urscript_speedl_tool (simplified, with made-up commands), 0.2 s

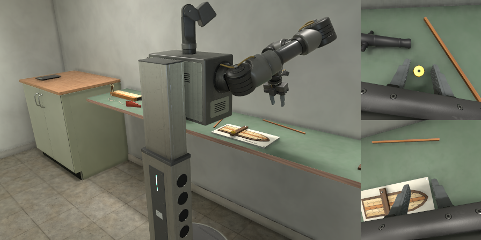R 487 447 1445, 27 92 28, 72 0 -69, 42. L 179 616 1845, 60 76 26, 40 0 -92, 42. Base. Camera 651, -1 34 94, 100 4 0

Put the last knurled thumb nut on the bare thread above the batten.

right: speedl(in_tool([0.000, 0.000, 0.000, 0.00, 0.00, 0.00]), a=5)
right: rq_move(157)
left: speedl(in_tool([-0.028, -0.003, 0.035, 0.00, 0.00, 0.00]), a=5)
left: rq_move(158)
set_base([0.000, 0.000, 0.00])
